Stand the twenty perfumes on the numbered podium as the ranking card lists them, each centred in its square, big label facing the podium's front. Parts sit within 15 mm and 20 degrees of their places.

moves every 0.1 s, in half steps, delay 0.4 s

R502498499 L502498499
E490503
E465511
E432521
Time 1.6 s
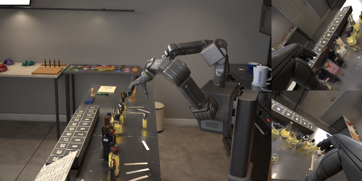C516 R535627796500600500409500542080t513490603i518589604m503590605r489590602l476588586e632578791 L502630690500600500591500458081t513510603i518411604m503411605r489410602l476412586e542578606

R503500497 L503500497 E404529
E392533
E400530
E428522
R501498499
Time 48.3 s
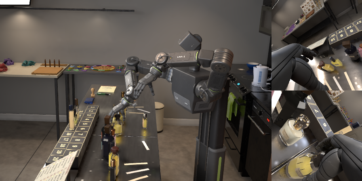C516 R471692753497599512404500471066t512500604i518579606m503579606r489579602l476580590e495616824 L509621664500600500593500536081t513510603i518411604m503411605r489410602l476412586e597569635

Rt506553476i499469493m500483496
Rt506551474i499469492m501482495
Rt505547477i499468492m501480495r501492499l500497500
Rt503540483i500473494m501483497r501493499l500496500
R502496500t502533489i500477497m501485498r500495499
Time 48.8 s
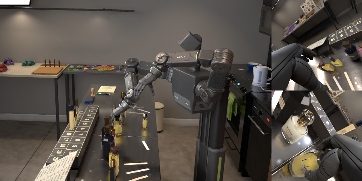C516 R472696753496599512404500471047t513512605i518572606m503572605r489569602l477570592e495618823 L509621664500600500593500536081t513510603i518411604m503411605r489410602l476412586e597569635

R502484500t500525493i500483498m501488498
R502470500t499517497i499488499m501491499r500498500
R502446500t498511498i500492499m501493499r500499500
R504434500t498508499i500494500m501494500
R504446502t498507499i500496499m501495499r501500500e509472507
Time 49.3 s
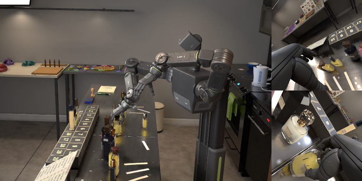C516 R471696753497599512404500471046t514513605i518571606m503572605r489567602l477566592e495618823 L509621664500600500593500536081t513510603i518411604m503411605r489410602l476412586e597569635

R502468502t499507500i499496500
R502488500t500512499i499494500m500494499
Rt501521497i499491500m500493499r500498500
Rt502530492i499486498m500490498r500497500
R498496502t502533491i499483498m500489498r500496500
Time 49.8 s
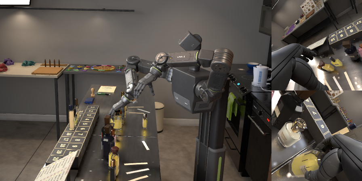C516 R472686753496599511404500471048t512510604i518571605m504571606r489567602l477566592e496614826 L509621664500600500593500536081t513510603i518411604m503411605r489410602l476412586e597569635

R479490510t502530492i500484498
R453484520t501525494i500486498m501490498
R422476530t500519497i500490499m501492499r500497499
R401472538500502502500t500514498i499493499m501494499r500498500
R387468541t500511499i499495500e511504517
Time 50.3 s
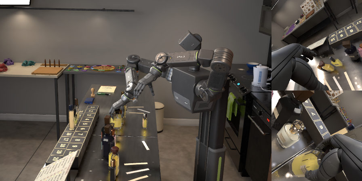C516 R471685753497599512404500471046t512512605i518570605m503571605r490566602l477566592e497613826 L509621664500600500593500536081t513510603i518411604m503411605r489410602l476412586e597569635

R383466543502504502500t499508499i499496500m500496499r500499500e505506508
R383468545e498502496
R383470547t500514498i500493499m500494499r500498500
R390476559500502502500t501523496i500489499m500492499r500497499
R403480574500504502500t502530493i500485499m500490499r501496499
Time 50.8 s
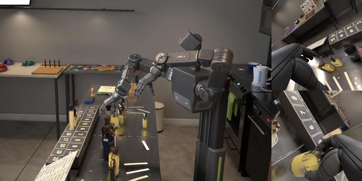C516 R455681759497599512404500472048t513510605i518570605m504571605r489566602l477566592e499612830 L509621664500600500593500536081t513510603i518411604m503411605r489410602l476412586e597569635

R431484596t501528494i499486499
R457486614t501525494i499487498e529504540
R480486626502502502500t500523495i499488498m501491498r500497500
R486486627502504502500t500519497i499490499m501492499r500498500
R473486620t500515498i499492500m501493499
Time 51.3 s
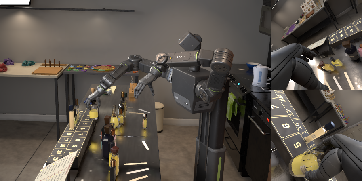C516 R430676770497599512404501474047t513511605i518570605m503571605r489566602l477566592e499613830 L509621664500600500593500536081t513510603i518411604m503411605r489410602l476412586e597569635

R452486610502504502500t499512499i500495500m500494499
R427486598t499509499i500496500m500495499r500499500
R412490585t499511499i500495500
R407508571502502502500t500517498i499492500m500494499r500498500
R416528559t501524496i499489499m500492499
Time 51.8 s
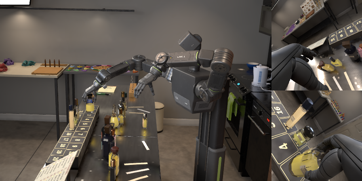C516 R422673796497599513403500476047t513510605i518570605m504571606r489566602l477566592e507615840 L509621664500600500593500536081t513510603i518411604m503411605r489410602l476412586e598569635

R443552539t501525495i499488499r501497499
R471566518m501491498e469536456
R492566505t500523495e480532471
R502556498t500521496i500489499e488524481
R504540498e491520485
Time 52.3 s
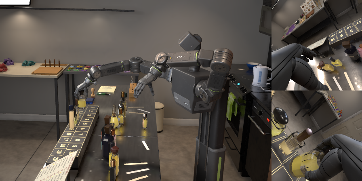C516 R404674815497599514403501477047t513510605i518570606m503571606r489566602l477566592e500618832 L509621664500600500593500536081t513510603i518411604m503411605r489410602l476412586e597569635

R504528498t500515498i499493499m500494499r500498500
R504514498t500505500i499498500m500498500r500499500
R504508498t500499500i500501500m500501500r500501500l500501500
Rt500499500i500501500m500501500r500501500l500502500
Rt500499500i500502500m500502500r500502500l500503500
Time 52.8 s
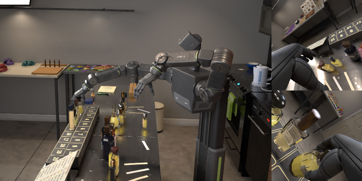C516 R400688818497599514403500477047t513510605i518570606m504570605r490566602l477566592e496624826 L509621664500600500593500536081t513510603i518411604m503411605r489410602l476412586e598569635

Rt500498500i500502500m500502500r500503500l500503500
R504498498t500493500i500505500m500505500r500507500l500506500
Rt500492500i500507500m500506500r500510500l500510498
Ri500504500m500504500
R504492500t500498500
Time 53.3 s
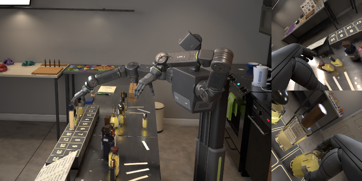C516 R400690817496599514403500477051t512508605i518572606m503572606r490567602l477568592e496626826 L509621664500600500593500536081t513510603i518411604m503411605r489410602l476412586e597569635

R504468500l500502500
R504438500
R504402498
R506378500t500501500i500499500m500498500r500497500
R521376510498500500500t500503500i500496500m500495500r500495500l500496502e524448528
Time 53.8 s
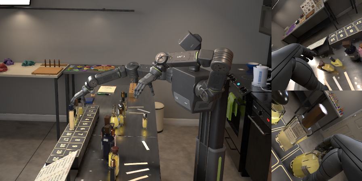C516 R400690817496599514403500477065t512500605i518578606m503578606r490578602l477578590e496626826 L509621664500600500593500536081t513510603i518411604m503411605r489410602l476412586e597569635

R542392525496500498500t500504500r500495500
R574434544492500499500i500496500m500495500r500495500l500496501
R599474563490500497500t500503500i500496500m500496500l500496500
R614502575486498497500t500503500i500496500
R618514579484498495500t500503500l500499500
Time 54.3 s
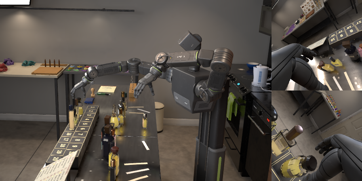C516 R401671818496599514403499477062t512502605i518577606m503576606r490575602l477578591e498618830 L509621664500600500593500536081t513510603i518411604m503411605r489410602l476412586e597569635

R620516577484498495500t500504500m500498500
R620516577484498495500t501519498i500491499m500494499
R620516575484498495500t500502500i500499500m500499500
R620516577484498495500t500496500i500502500m500502500e612560542
R620516579484498495500e611560532
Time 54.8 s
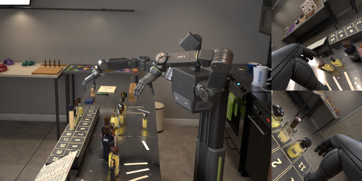C516 R420664831497600506403499477051t512506605i518570606m503571606r490571602l477572591e517619849 L509621664500600500593500536081t513510603i518411604m503411605r489410602l476412586e597569635

R620518577482498495500e604564520
R620520579484498495500
R620522577484498495500
R618526577484496495500
R616530573486498495500e584518500
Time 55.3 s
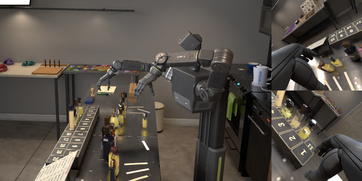C516 R445667847500600494403498476047t512510605i518569605m503570605r490571602l477572592e541631861 L509621664500600500593500536081t513510603i518411604m503411605r489410602l476412586e597569635

R599526565490498497500e572496500
R580520552e558490500
R549510532e534490499
R525506514
hold
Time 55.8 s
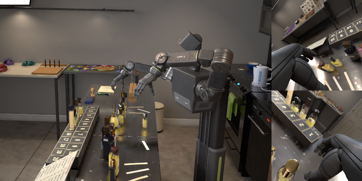C516 R470672863502598482403498474048t512509605i518570605m503570605r490571602l477572592e562641862 L509621664500600500593500536081t513510603i518411604m503411605r489410602l476412586e597569635

hold
R502498498
hold
hold
R504496498
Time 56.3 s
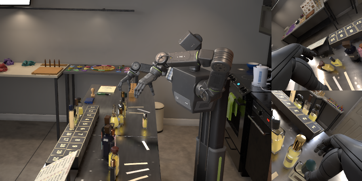C516 R480675870503598480403498474048t512509605i518570605m503570605r490571602l477572592e570639862 L509621664500600500593500536081t513510603i518411604m503411605r489410602l476412586e597569635

R504496496
hold
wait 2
R500524500498500500500
R500550502
R500570502
